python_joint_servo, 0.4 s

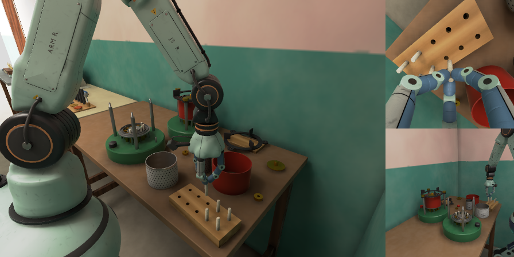R joints 52 12 131 14 32 -67, 201 -280 118, 0 0 -100, 100 7 0, 3, tips 0 -8 146, 9 5 147, -8 4 146. Torso joints 239. Base. Camera -246 -485 506, 79 44 -43, 48 -88 -2
arm.servo_j([0.901, 0.214, 2.280, 0.245, 0.553, -1.170])
arm.gripper.move(0.003)
arm.move_thumb(0.000, -0.008, 0.146)
arm.move_index(0.009, 0.005, 0.147)
arm.move_middle(-0.008, 0.004, 0.146)
torso.move(0.239)
base.move(0.000, 0.000, 0.000)

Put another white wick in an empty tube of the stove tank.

arm.servo_j([0.671, 0.082, 2.281, 0.163, 0.654, -0.919])
arm.gripper.move(0.004)
arm.move_thumb(0.000, 0.006, 0.138)
arm.move_index(-0.010, -0.006, 0.133)
arm.move_middle(0.011, -0.006, 0.134)
